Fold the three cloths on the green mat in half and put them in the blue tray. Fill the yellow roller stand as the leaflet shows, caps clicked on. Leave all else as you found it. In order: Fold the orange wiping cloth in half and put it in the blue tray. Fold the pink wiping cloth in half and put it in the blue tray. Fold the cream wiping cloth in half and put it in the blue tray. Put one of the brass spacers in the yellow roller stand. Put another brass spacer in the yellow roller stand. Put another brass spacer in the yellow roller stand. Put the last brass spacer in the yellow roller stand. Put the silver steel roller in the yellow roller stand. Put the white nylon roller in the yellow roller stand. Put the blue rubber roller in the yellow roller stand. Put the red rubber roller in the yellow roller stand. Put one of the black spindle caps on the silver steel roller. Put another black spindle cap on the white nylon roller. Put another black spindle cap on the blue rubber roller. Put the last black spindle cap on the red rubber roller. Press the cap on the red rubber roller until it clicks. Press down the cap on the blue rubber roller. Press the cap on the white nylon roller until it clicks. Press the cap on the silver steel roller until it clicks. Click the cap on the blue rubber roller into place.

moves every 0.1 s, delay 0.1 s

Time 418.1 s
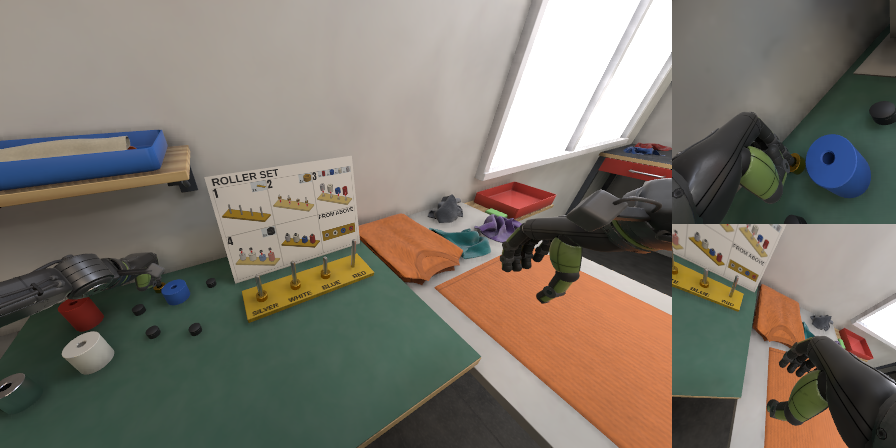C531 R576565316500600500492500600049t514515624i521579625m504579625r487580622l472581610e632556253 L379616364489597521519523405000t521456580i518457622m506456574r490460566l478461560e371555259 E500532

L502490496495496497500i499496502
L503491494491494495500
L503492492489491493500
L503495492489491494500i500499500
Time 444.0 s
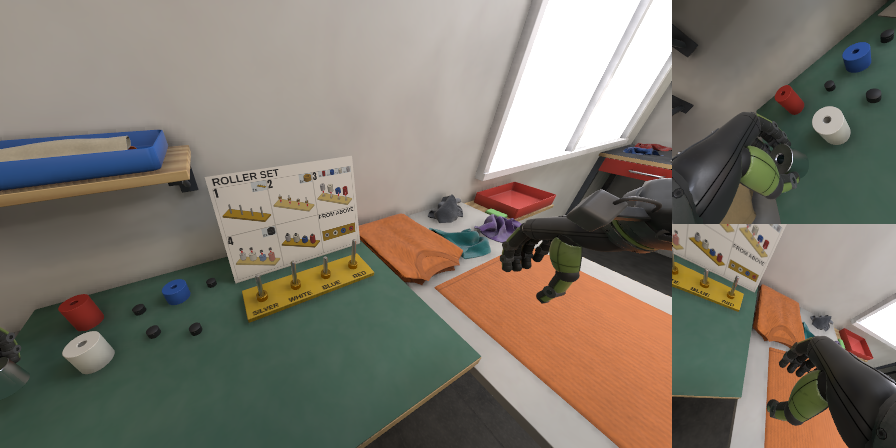C531 R576565316500600500493500600049t514515624i521579625m504579625r487580622l472581610e632556254 L366598299500600500543500410035t515480624i522430626m504429626r487435622l472434609e373578207 E500532

L527482510500504500500
L532487514500505500500
L537490519500506500500
L541491523500506500500
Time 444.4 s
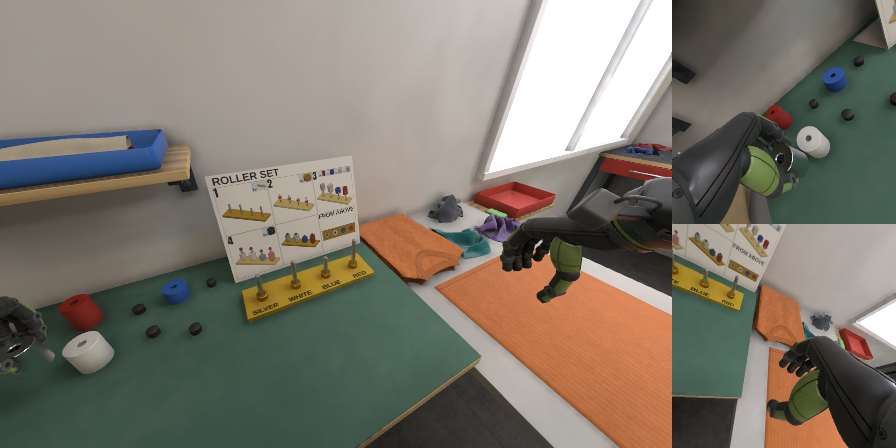C531 R576564316500600500493500600049t514515624i521579625m504579625r487580622l472581610e632556254 L379592305500600500537500407035t515480624i522430626m504429626r487435622l472434609e370572215 E500532

L545492526500506500500
L546493528500507500500
L547494528500507499500
L547494528500507499500
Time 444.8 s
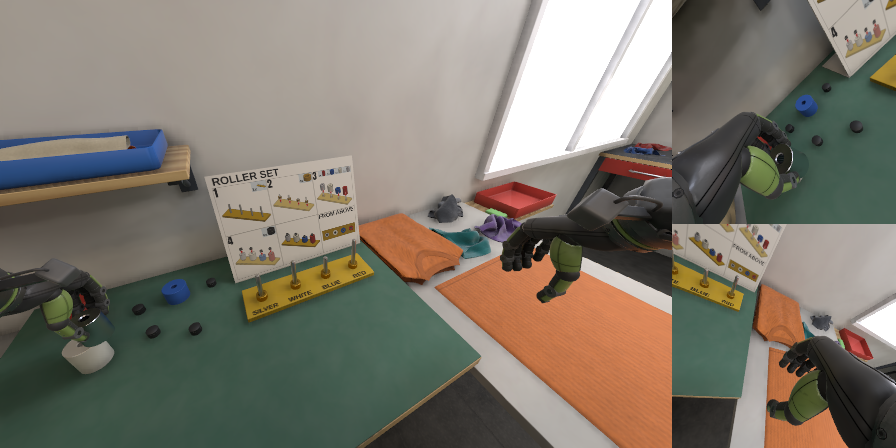C531 R576565316500600500492500600049t514515624i521579625m504579625r487580622l472581610e632556254 L399589317500600499527499404035t515480624i522430626m504429626r487435622l472434609e366561231 E500532

L545495527500507500500
L543496527500507500500e506473543
L543497527501507500500e510472543
L543496528501507500500e514474544
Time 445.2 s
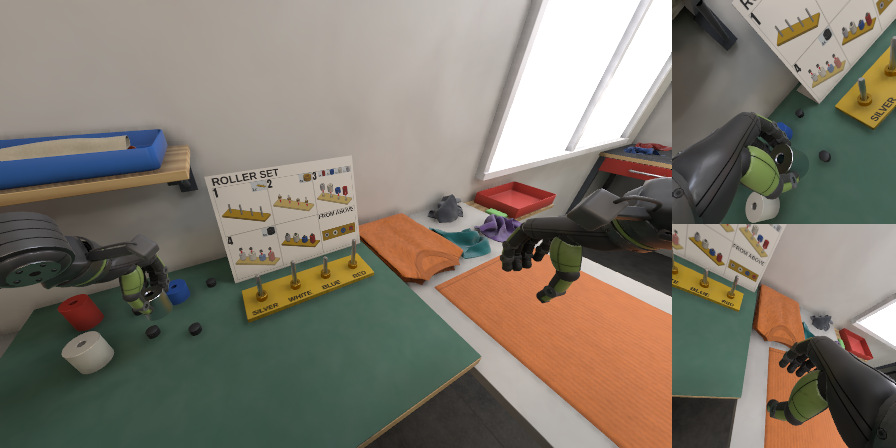C531 R576565316500600500492500600049t514515624i521579625m504579625r487580622l472581610e632556253 L418588329500600499517499401035t515480624i522430626m504429626r487435622l472434609e369549251 E500532

L545497528500507500500e518476545
L543497528500507500500e521478542
L540497526501507500500
L537497524501506499500
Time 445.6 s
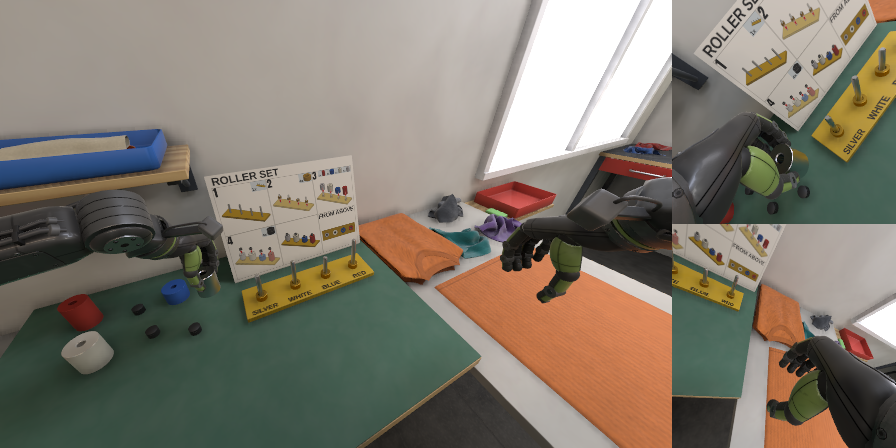C531 R576565316500600500493500600049t514515624i521579625m504579625r487580622l472581610e632556253 L437587341500600499506499400035t515480624i522430626m504429626r487435622l472434609e378539270 E500532

L532498521501505499500
L527500518501504500500
L522501516501503500500
L518502513500502500500
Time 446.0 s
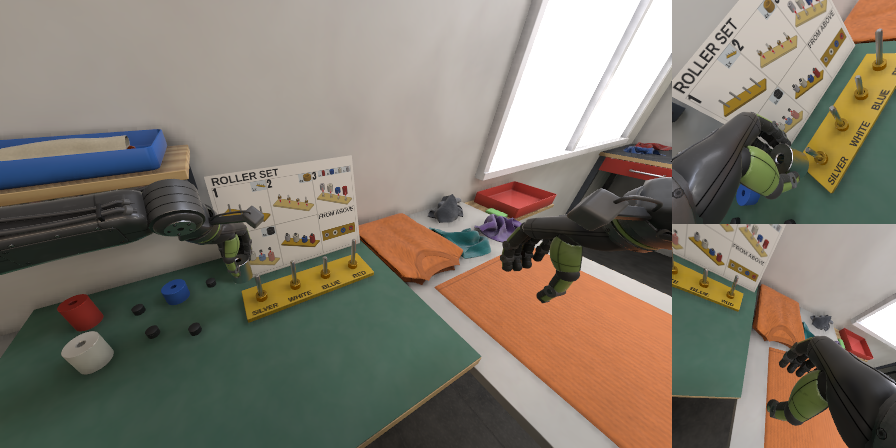C531 R576565316500600500492500600049t514515624i521579625m504579625r487580622l472581610e632556253 L450587350500600499500499400035t515480624i522430626m504429626r487435622l472434609e387537281 E500532

L513503509
L508502505501501500500
Lt503472492i498516495
L500500499
